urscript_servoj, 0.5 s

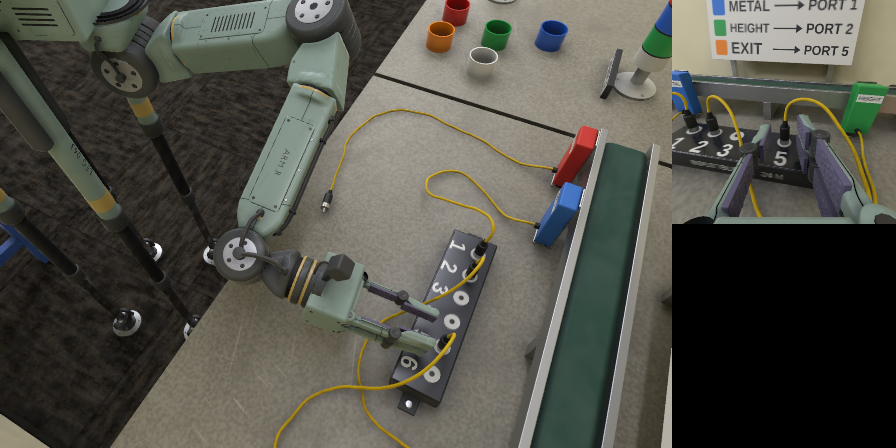R joints 3 106 104 111 157 91 -111, 720 -447 72, 95 -25 -20, -25 -97 3, 32. Torso joints 570. Camera 633 -666 634, -5 55 -83, 100 6 -1
servoj([0.0465, 1.8584, 1.8226, 1.9384, 2.7336, 1.5818, -1.9393])
rq_move(187)
set_torso([0.570])

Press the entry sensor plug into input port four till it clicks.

servoj([0.0259, 1.8330, 1.5966, 1.9553, 2.4549, 1.7670, -2.0433])
